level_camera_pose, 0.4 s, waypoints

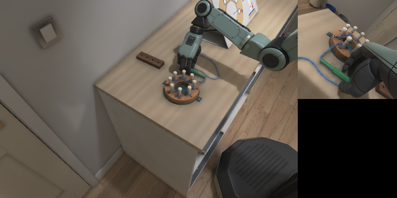R 135 717 739, 0 100 0, -62 0 -79, 30, tips 19 31 148, 31 80 150, 8 81 150, -13 49 79. Base. Camera 1539, -7 79 61, 100 9 0
R534679435500600500438500421030t500500500i500500500m500500500r500500500 B500500500

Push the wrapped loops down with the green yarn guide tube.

R534675435500600500438500421030i500499500
